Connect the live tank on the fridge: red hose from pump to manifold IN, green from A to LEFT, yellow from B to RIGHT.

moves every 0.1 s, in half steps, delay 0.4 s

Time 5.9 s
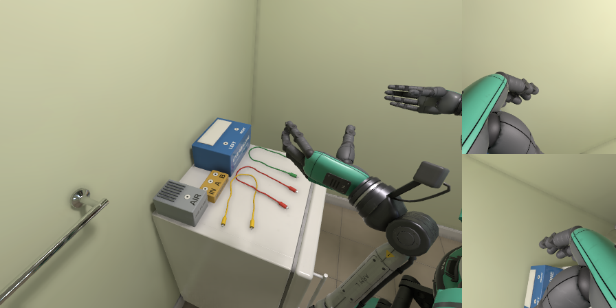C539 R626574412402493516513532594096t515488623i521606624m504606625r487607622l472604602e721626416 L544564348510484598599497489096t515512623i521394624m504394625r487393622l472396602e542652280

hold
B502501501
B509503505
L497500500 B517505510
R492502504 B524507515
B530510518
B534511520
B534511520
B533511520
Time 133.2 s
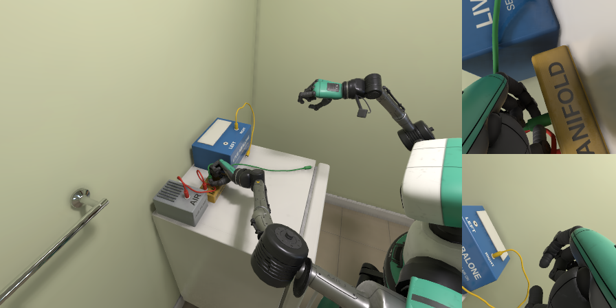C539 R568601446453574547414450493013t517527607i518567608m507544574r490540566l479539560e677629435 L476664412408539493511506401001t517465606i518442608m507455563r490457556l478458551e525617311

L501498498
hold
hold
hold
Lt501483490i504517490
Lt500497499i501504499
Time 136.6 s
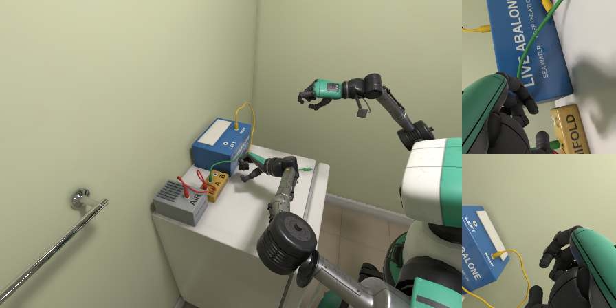C539 R568601446453574547414450493013t517527607i518567608m507544574r490540566l479539560e677629435 L509659415419558493512506401013t518473606i517433608m507457574r491460566l478461560e528611314

L560506522504500461500
L562506523505500463500
L565504523505500463500e509512518
L562504523504500461500
L562504523505502463500
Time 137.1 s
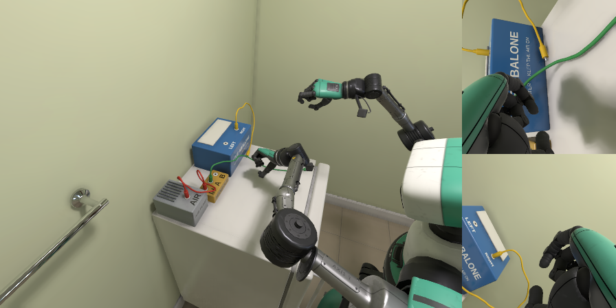C539 R568601446453574547414450493013t517527607i518567608m507544574r490540566l479539560e677629435 L527661421443582496513505401013t518473606i517433608m507457574r491460566l478461560e530613318

L562508523505502463500
L562508523505500463500
L562508523502500463500
L560508522504500461500
L562508523505502463500e510526516
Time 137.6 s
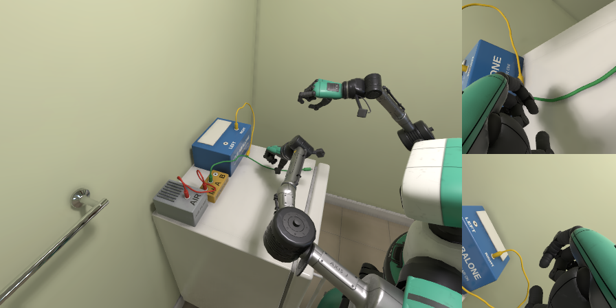C539 R568601446453574547414450493013t517527607i518567608m507544574r490540566l479539560e677629435 L545664428475597500515503401013t518473606i517433608m507457574r491460566l478461560e532618323

L562508523505502463500e511526515
L562508523505500463500
L559508520504500464500
L548508517502500470500
L537506512504500477500e506510508
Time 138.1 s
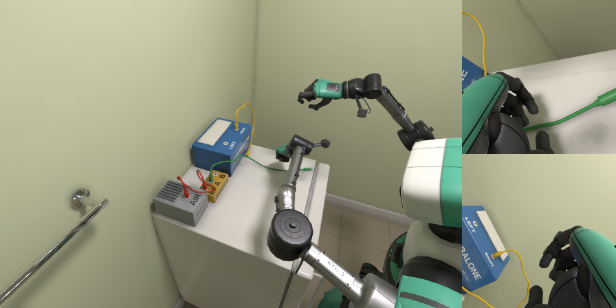C539 R568601446453574547414450493013t517527607i518567608m507544574r490540566l479539560e677629435 L562666434509600503515502401013t518473606i517433608m507457574r491460566l478461560e534625328

L525504508503500484500e503498503
L515502504502500491500e502494501
hold
hold
hold
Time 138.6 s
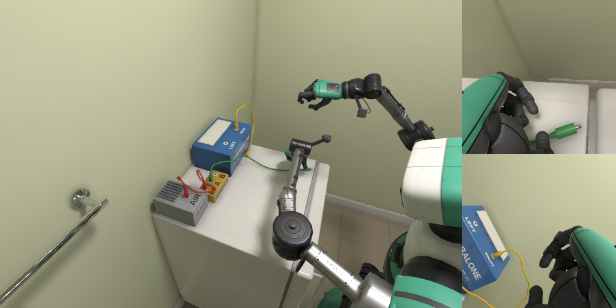C539 R568601446453574547414450493013t517527607i518567608m507544574r490540566l479539560e677629435 L577668439537593506515500401013t518473606i517433608m507457574r491460566l478461560e538632331

hold
L504504498499502502500
L508510496499504504500
L512520495499508507500
L514526493499508507500
L514528493499508507500
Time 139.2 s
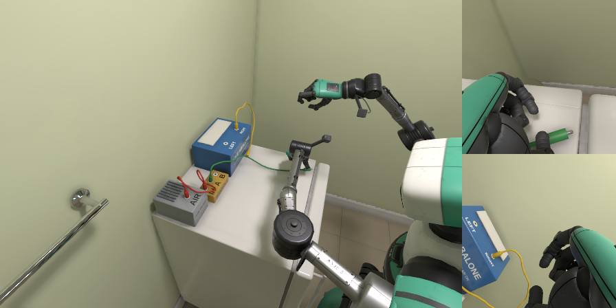C539 R568601446453574547414450493013t517527607i518567608m507544574r490540566l479539560e677629435 L579668440540591506515500401013t518473606i517433608m507457574r491460566l478461560e538631331

L512526495499506507500
L507520498499504504500
L503512500
hold
hold
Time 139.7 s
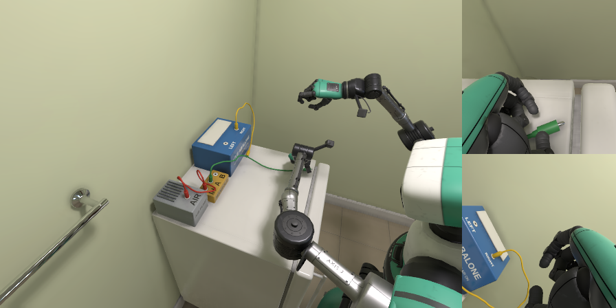C539 R568601446453574547414450493013t517527607i518567608m507544574r490540566l479539560e677629435 L582673439536593504510500401013t518473606i517433608m507457574r491460566l478461560e539633332

hold
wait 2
L500504500
L500508500
L501508498
L501508498
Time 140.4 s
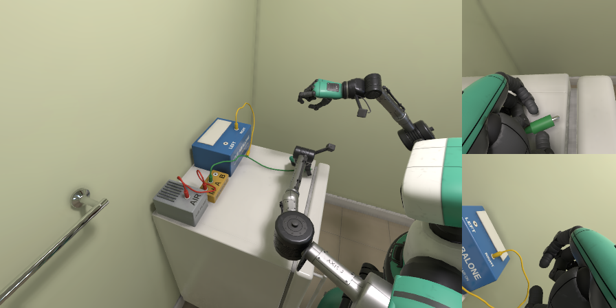C539 R568601446453574547414450493013t517527607i518567608m507544574r490540566l479539560e677629435 L583677438534594502508500400013t518473606i517433608m507457574r491460566l478461560e539634332

L498508499
L500498500
L500498500
Lt499501500
Lt499500500
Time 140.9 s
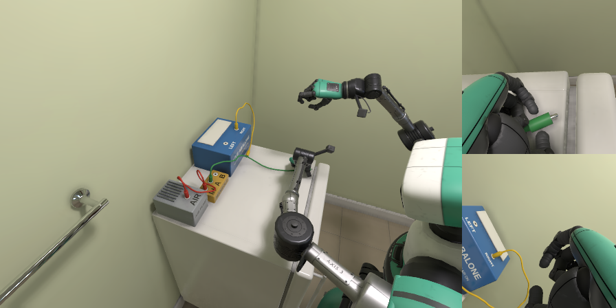C539 R568601446453574547414450493013t517527607i518567608m507544574r490540566l479539560e677629435 L583678438534594502507500400013t518473606i517433608m507457574r491460566l478461560e539635332

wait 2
Lt500499500i500501500
Lt500495500i500505500
hold
Li500505500
Li500505500
Lt500499500i500505500
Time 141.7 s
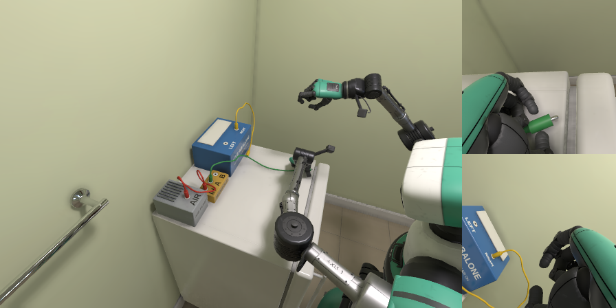C539 R568601446453574547414450493013t517527607i518567608m507544574r490540566l479539560e677629435 L583678438534594502508500400013t517473606i517433608m507457574r491460566l478461560e539635332

Lt501498500i501505500
Lt501497498i501504497
Lt502486492i503513491m500500497r500500497l501500498
Lt503477486i505520485
Lt503476485i505521485m500500497r500500497l501500497
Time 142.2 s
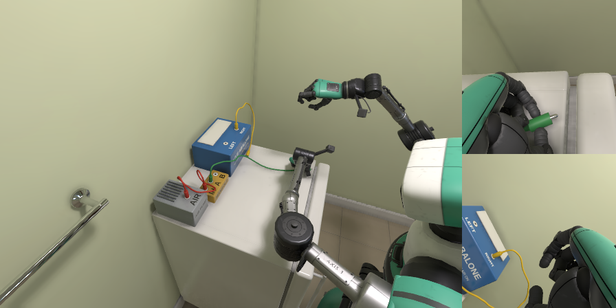C539 R568601446453574547414450493013t517527607i518567608m507544574r490540566l479539560e677629435 L583678438534594502508500400005t517468606i518440608m507457574r491460566l478461560e539635332

Lt503475485i505522485m500500497r499500497
Lm500500497l500500498
Li505523485m500500497r500500497l500500498
Li505523484m500500497l500500498
Lt504476484m500500497r500499497l500499498
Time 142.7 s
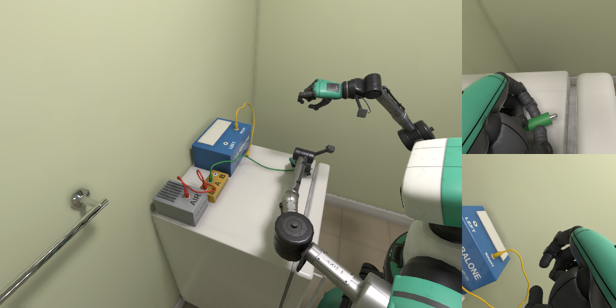C539 R568601446453574547414450493013t517527607i518567608m507544574r490540566l479539560e677629435 L583678438534594502508500400001t518466605i519443606m507457571r491460563l479460557e539635332

L498494499
L497488497502500501500i505523483m500500497r500499497l500499498
L491474489502502504500
L483460480501504506500
L471442466501508511500m500499499r499499499l500499499
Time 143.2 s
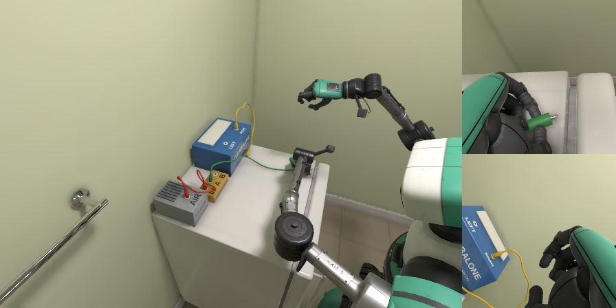C539 R568601446453574547414450493013t517527607i518567608m507544574r490540566l479539560e677629435 L583678438534594502508500400001t517465606i519443607m507456566r490460559l479460554e539635332

L461430457500512516500
L454420449500514518500e470452462
L452418445499514520500
L449414442500514521500
L447416442499514523500
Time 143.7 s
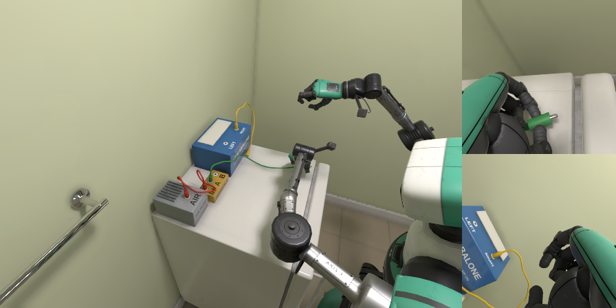C539 R568601446453574547414450493013t517527607i518567608m507544574r490540566l479539560e677629435 L579670434530596502505501400001t517465606i519443607m507456563r490459557l478459552e535631329

L444416445499514523500
L442418451501514524500e486458460
L437422460502514525500e491458464
L430424468504514529500
L422426474506512534500
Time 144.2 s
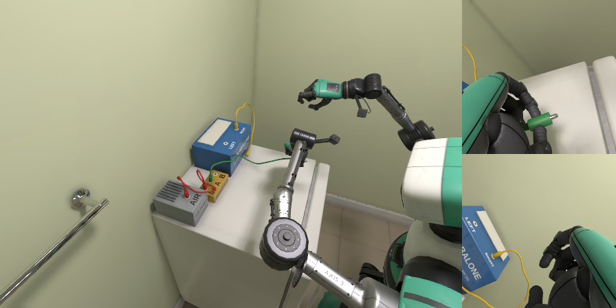C539 R568601446453574547414450493013t517527607i518567608m507544574r490540566l479539560e677629435 L565649420511599501492502400001t517465606i519443607m507456563r490458556l478458551e528619318

L420426480507512535500
L418428483507512535500
L418430483507512535500
L418430483510512535500e501472474
L418432486510512535500
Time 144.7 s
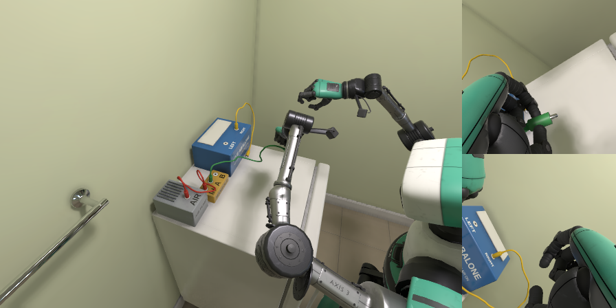C539 R568601446453574547414450493013t517527607i518567608m507544574r490540566l479539560e677629435 L546629410487599505480502402001t517465606i519443607m507456563r490458556l478458551e525610308

L418438492510510535500
L422448500510510535500
L423462514512508536500
L426478529513506537500
L429492542515506538500
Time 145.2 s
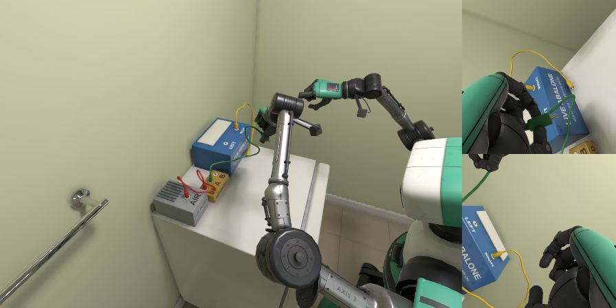C539 R568601446453574547414450493013t517527607i518567608m507544574r490540566l479539560e677629435 L525612407461591515469502405001t517465606i519443607m507456563r490458556l478458551e525603303

L431498549516506537500e499514510
L434504551517506535500
L438510552516504534500
L448522556514504530500
L460534560511502525500
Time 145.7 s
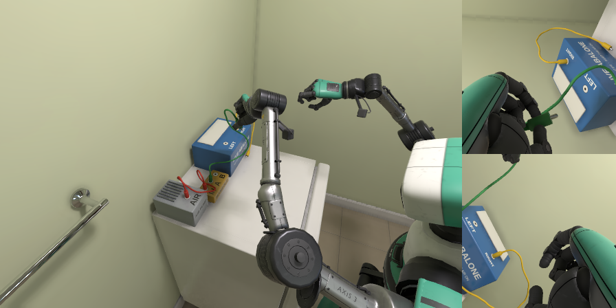C539 R568601446453574547414450493013t517527607i518567608m507544574r490540566l479539560e677629435 L502601412434569528461500408001t517465606i519443607m507456563r490458556l478458551e526603303

L475550568509500518500
L488564573507498514500
L497574576505498509500
L502576575505498507500
L502570567503498505500
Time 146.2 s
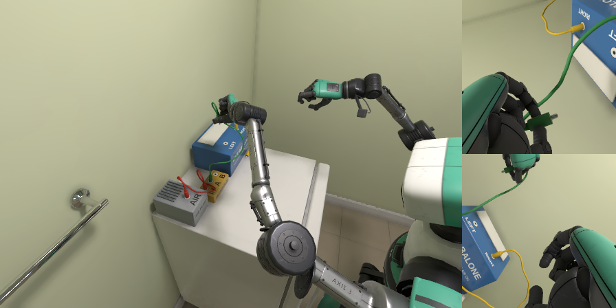C539 R568601446453574547414450493013t517527607i518567608m507544574r490540566l479539560e677629435 L487603425420546538457500410001t517465606i519443607m507456563r490458556l478458551e527609311

L502558554503498505500
L503538537
L502524523503500503500
L502510510
hold
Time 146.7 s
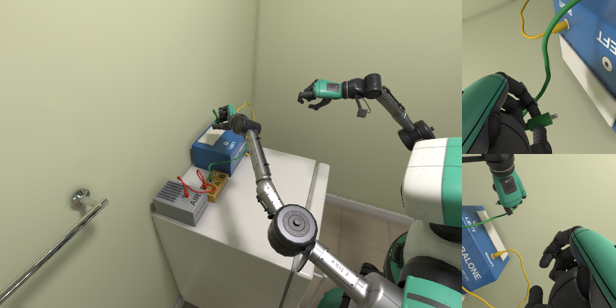C539 R568601446453574547414450493013t517527607i518567608m507544574r490540566l479539560e677628435 L484620444415537538459500409001t517465606i519443607m507456563r490458556l478458551e535618327

hold
Lt504475483i506525482m500499500r500499499
hold
L504506498503498500500
L512518495506498499500e475500477
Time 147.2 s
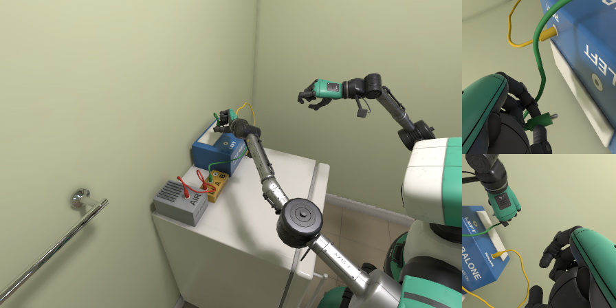C539 R568601446453574547414450493013t517527607i518567608m507544574r490540566l479539560e677628435 L484627451414534538460500409001t517465606i519443607m507456563r490458556l478458551e540621332

L523532491510498498500e463508466
L527542486511498496500
L526540488510498498500
L518534491507498498500
L511522496
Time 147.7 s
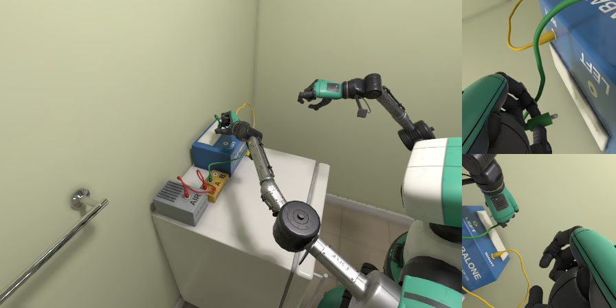C539 R568601446453574547414450493013t517527607i518567608m507544574r490540566l479539560e677629435 L485629451414533538460502408001t517465606i518443607m507455563r490457556l478458551e538621330

L504514498
hold
hold
hold
L500506500
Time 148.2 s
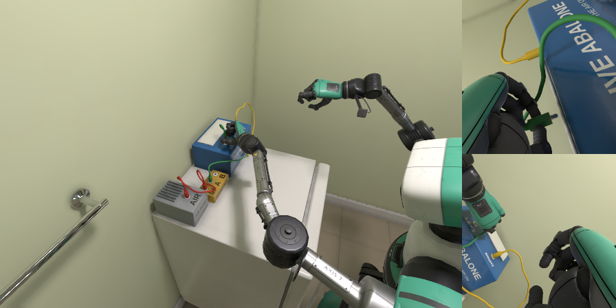C539 R568601446453574547414450493013t517527607i518567608m507544574r490540566l479539560e677629435 L491638448414532539462509408001t517465606i518443607m507455563r490457556l478458551e531627324

L500512500
L500514500
L500510500
hold
hold
hold
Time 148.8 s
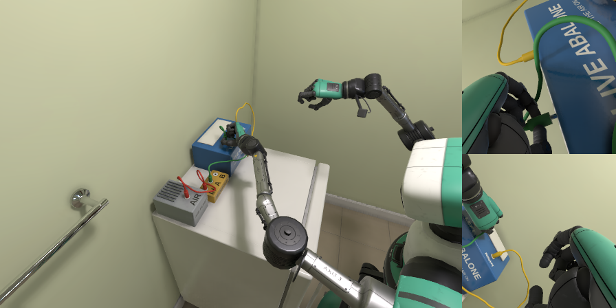C539 R568601446453574547414450493013t517527607i518567608m507544574r490540566l479539560e677629435 L491640448414532539462509408001t517465606i518443607m507455563r490457556l478458551e531628324

L496510502
L494514501
L494520501503500500500
L493524499
L492528501503498497500
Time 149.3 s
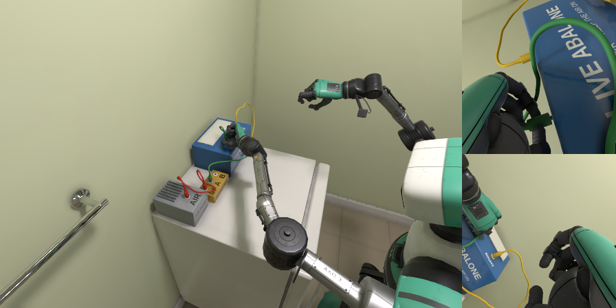C539 R568601446453574547414450493013t517527607i518567608m507544574r490540566l479539560e677629435 L491641448414532539462509408001t516465605i518443607m507455563r490457556l478458551e531628324

L490530502
hold
hold
hold
L494506501
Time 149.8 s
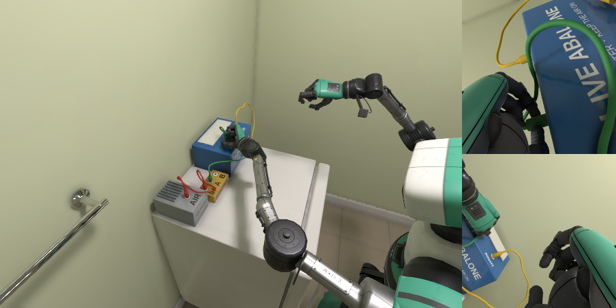C539 R568601446453574547414450493013t517527607i518567608m507544574r490540566l479539560e677629435 L491642449414532540462512408001t515464605i518442607m507455563r490457556l478458551e531630324

L497498500
L497494500
L497494500
L497494500502500501500
hold
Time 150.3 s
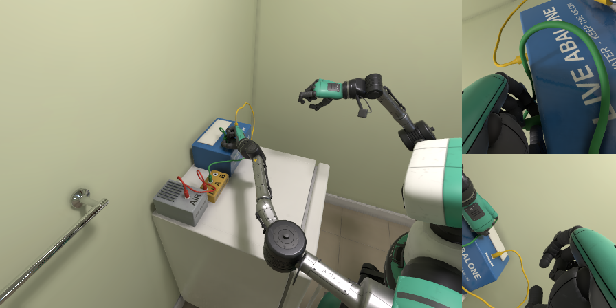C539 R568601446453574547414450493013t517527607i518567608m507544574r490540566l479539560e677629435 L491644449414533540462512408000t514464604i518442608m507455563r490457556l478458551e531631324

hold
L500500500500500500500
hold
hold
hold
hold
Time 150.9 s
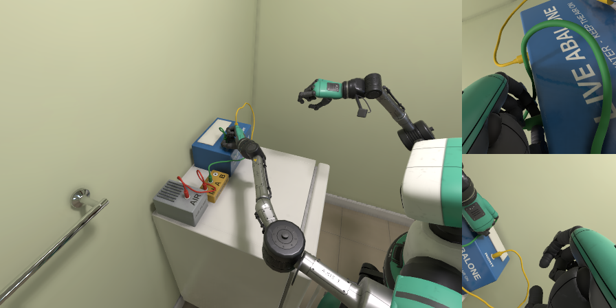C539 R568601446453574547414450493013t517527607i518567608m507544574r490540566l479539560e677629435 L491643448414532540462512408001t515464605i518442608m507455563r490457556l478458551e531631324

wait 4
R498506506 L500498500t505479487i505522484m500501501r500500501
R493512512496498499500 L497496500t503491496i502510493m500501505r500500503l501502503
R485526524491498498500 Lt502505501i499495499m499500507r500502508l501502506
R477538533488496498500 Lt502509502i499491500m499501510r500502506l501502507
R469556547486494498500 L501498498t502510502i499490500r500501503
R462566555483494499500 L507500498m500501504r500500502
R458572559481494497500 L515500494t500502500i499498500r500500502l500500501
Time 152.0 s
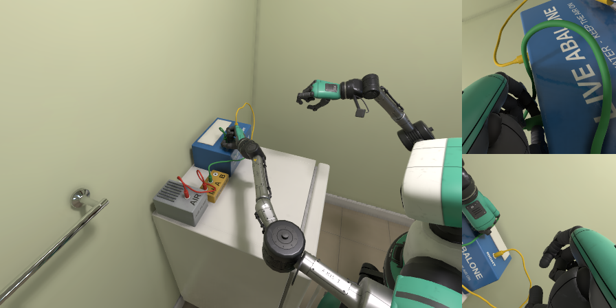C539 R567602447453575546414450493013t517527607i518567608m507544574r490540566l479539560e677629435 L491643448414533540462512408000t515464605i518442608m507456564r490458557l478459552e531631323

R459572562480492496500 L523496488t500499500i500501500r500500502l500500501
R459572562480492496500 L527490473503498497500r500500502
R459572562481492497500 L526482459505498491500
R458572559481494497500 L516476440508496484500
R458572559481494497500 L506468424511496478500
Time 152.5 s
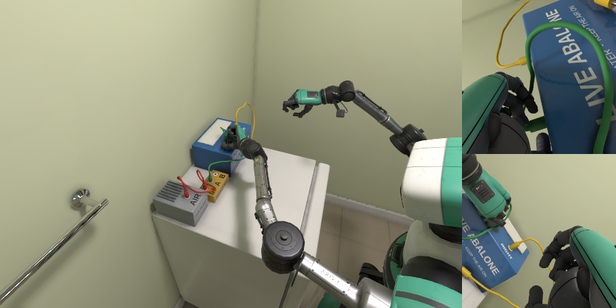C539 R558617459453582533413451496013t517527607i518567608m507544574r490540566l479539560e673634436 L492643448414532540462512408016t517475607i517432608m506457574r490459564l479461559e530631323

R458572559481494497500e433512499 L493464408513494472500
R460568558481494497500 L488458399514494467500e463492407
R467558548484494497500 L485456393515492463500e470492402
R474546538488496498500 L485456393515492463500e479496404
R483528527493498499500 L485458393517492464500e486498402
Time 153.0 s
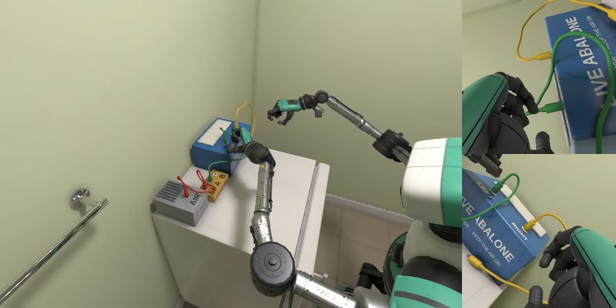C539 R547636476454588514411454499013t517527607i518567608m507544574r490540566l479539560e658640437 L497638436417539540466521408014t517474607i517433608m506457574r490459566l479461560e522632310

R490516515 L486456392517492464500
R498506506498500499500 L484458391515492463500
R499500502500500500500 L485458393515494463500
R500498500 L485458393517494464500
L485458393517494464500
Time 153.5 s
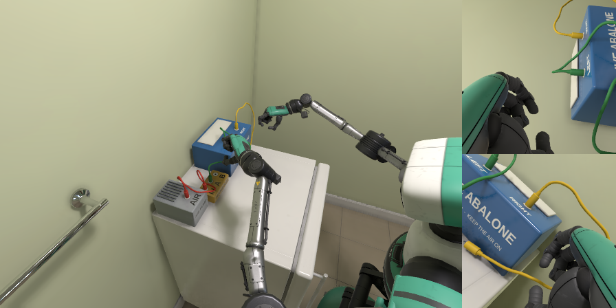C539 R538650488456590499410456501013t517527607i518567608m507544574r490540566l479539560e640640435 L494627406431558543483545412014t517473607i517433608m506457574r490459566l479461560e515631285

L484458391515492463500
L484458391515492463500
L485458393515494466500e537488411
L485460396515494466500e541486420
L486464408513494469500
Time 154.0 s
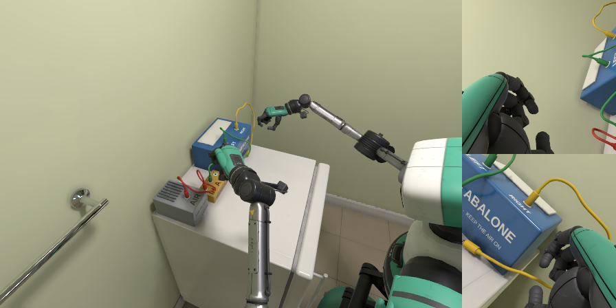C539 R538651488456590499410456501013t517527607i518567608m507544574r490540566l479539560e638640435 L490616378449571549506559420014t517473607i517433608m506457574r490459566l479461560e517631260

L488470424512496473500
L491480448508498481500
L494488469503498490500
L500494487501498496500
L501496496
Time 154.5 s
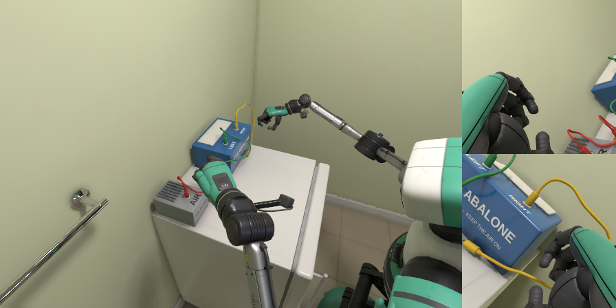C539 R538651488456590499410456501013t517527607i518567608m507544574r490540566l479539560e638640435 L488607352467576556528564429014t517473607i517433608m506457574r490459566l479461560e527628238

hold
hold
hold
R504500501 B500500501
R510500503500502500500 B500499503
R515498507 B500499506
